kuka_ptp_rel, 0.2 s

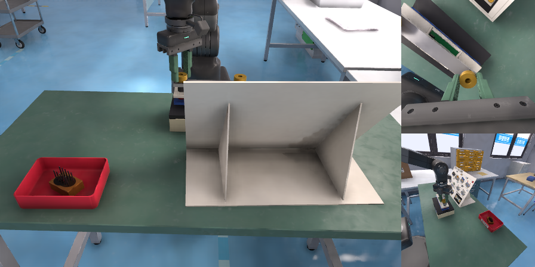R joints 5 16 93 0 71 136, 449 -100 146, 0 0 -100, 63 -78 0, 32. Torso joints 328. Base. Camera 1194 -120 485, -81 8 -58, 9 100 1

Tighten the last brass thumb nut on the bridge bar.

PTP_REL {A1 0.00, A2 0.04, A3 -0.02, A4 -0.02, A5 -0.03, A6 2.38}
GRIP(47.3)
